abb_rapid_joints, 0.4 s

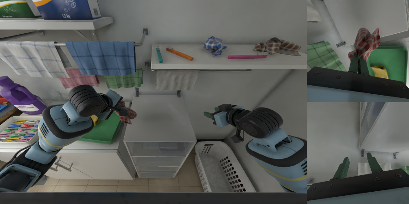R joints 31 40 -8 134 30 -84 11, 490 -290 1014, 76 11 -64, -30 93 -20, 51. L joints 60 30 -36 128 32 -104 105, 500 166 1039, 63 -12 -77, -59 57 -57, 4. Torso joints 472. Base. Head 0 43. Camera 152 0 1397, 73 0 -68, 0 -100 0
T_ROB_R: MoveAbsJ [31.3,39.5,-8.1,134.1,30.2,-84.5,11.0], vmax, fine, tool0;
T_ROB_R: g_MoveTo 51.0;
T_ROB_L: MoveAbsJ [59.6,30.3,-35.5,127.8,32.2,-103.9,104.5], vmax, fine, tool0;
T_ROB_L: g_MoveTo 3.8;
Set_torso [472.4];
Set_base [0.0,0.0,0.0];
Set_head [0.0,43.1];

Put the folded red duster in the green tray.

T_ROB_L: MoveAbsJ [57.3,32.5,-32.3,128.0,27.8,-106.3,110.2], vmax, fine, tool0;
T_ROB_L: g_MoveTo 0.0;
Set_base [0.2,-0.2,0.0];
